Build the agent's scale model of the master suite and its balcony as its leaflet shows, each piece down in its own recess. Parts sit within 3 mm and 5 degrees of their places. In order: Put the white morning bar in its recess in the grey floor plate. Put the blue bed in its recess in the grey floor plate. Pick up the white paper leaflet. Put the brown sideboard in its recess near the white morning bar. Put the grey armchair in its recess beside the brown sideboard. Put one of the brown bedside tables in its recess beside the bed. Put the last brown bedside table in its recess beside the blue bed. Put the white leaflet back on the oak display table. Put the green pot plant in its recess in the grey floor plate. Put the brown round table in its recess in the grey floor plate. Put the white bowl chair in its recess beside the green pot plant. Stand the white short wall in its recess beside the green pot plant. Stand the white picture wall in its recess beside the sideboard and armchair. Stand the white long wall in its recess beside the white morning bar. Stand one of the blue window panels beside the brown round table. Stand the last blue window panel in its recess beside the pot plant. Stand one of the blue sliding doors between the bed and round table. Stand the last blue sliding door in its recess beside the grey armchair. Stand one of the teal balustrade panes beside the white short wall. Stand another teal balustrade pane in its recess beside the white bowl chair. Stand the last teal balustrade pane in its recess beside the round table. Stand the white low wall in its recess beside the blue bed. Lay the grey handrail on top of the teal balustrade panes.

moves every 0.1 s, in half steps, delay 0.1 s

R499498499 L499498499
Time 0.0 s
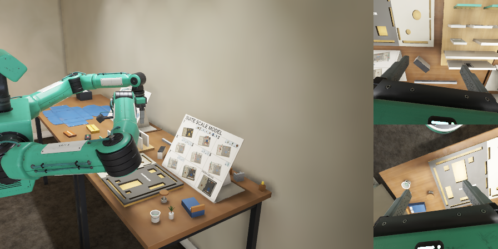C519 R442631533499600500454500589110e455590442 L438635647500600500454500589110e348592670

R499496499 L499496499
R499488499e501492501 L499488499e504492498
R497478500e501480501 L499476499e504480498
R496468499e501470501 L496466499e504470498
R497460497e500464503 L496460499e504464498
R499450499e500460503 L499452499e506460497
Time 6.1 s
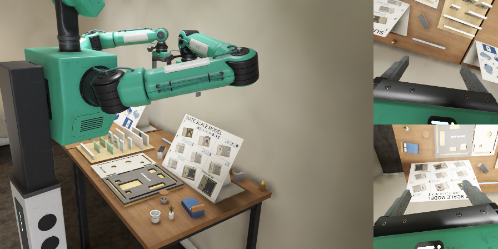C519 R502577568499600499435500576102e540535483 L467583676500600500430500571106e373539674

R504536466500536500500 L499586469500480500460
R503554465500536500500 L499592466500480500467e504534504
R503564465500534500500 L500596467500482500500
R503564465500534500500e501528463 L501594466500482500500
R503564467501534501500e499522463 L500594467500480500500
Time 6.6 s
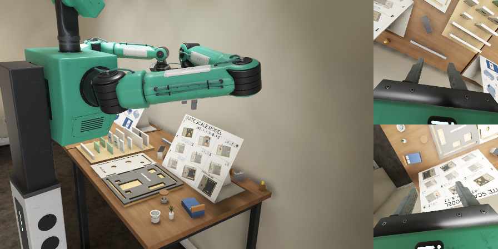C519 R504592559499600499464500593082e540542473 L467609668499600500418499557051e374549675

R503564467501534501500e497528468 L500596467499480499500
R501564466500534500500 L500596467499482499500
R501564466501534499500 L499594469500482500500
R503564467501534499500 L499594469500482500500
R503564467500536500500 L500596467500480500500e520546494
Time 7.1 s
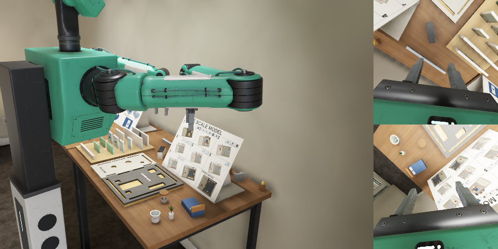C519 R505610550499600500497500600082e539550463 L468636659499600500409499541051e378562675

R502566469500536500500 L502596469501480499500e525548491
R502564469500534500500 L500596470501482499500e524550489
R503564467500534500500 L499596472499482499500e522552488
R503564467500534500500 L499594475499480499500e521550486
R502564469500534500500 L499582480501482499500
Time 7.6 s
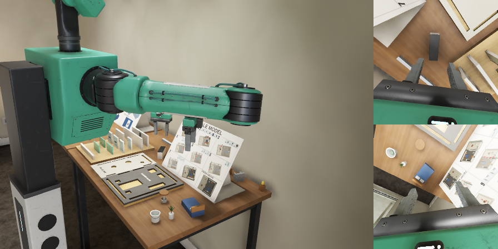C519 R507629541499600500530500595082e537558454 L469663651500600500403500523051e383575672

R503564467500534500500 L498564487501482499500
R503564467500534500500 L498534493
R502564469500534500500e492518479 L499508499
R502564469501536499500e491518486 L497498500500500500500
R503564470501536499500
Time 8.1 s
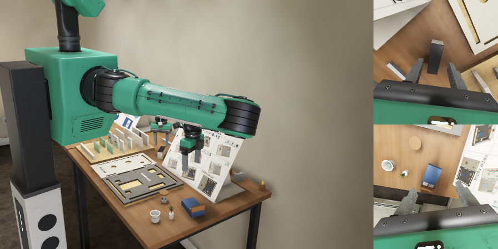C519 R508648532500600500560500580082e534565447 L469672650500600500401500515051e385580671

R503564470500534500500
R502564472500534500500
R500564473500534500500
R502562477500534500500
R501552484500534500500
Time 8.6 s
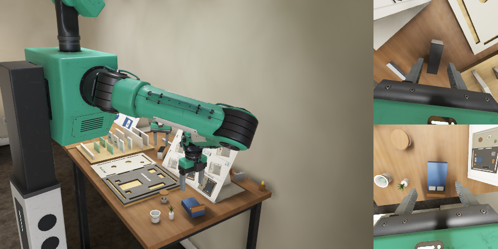C519 R510667525499600500583501555082e532571444 L469672650500600500401500515051e385580671

R500540492500532500500
R498520496500520500500
hold
hold
R497498500
hold
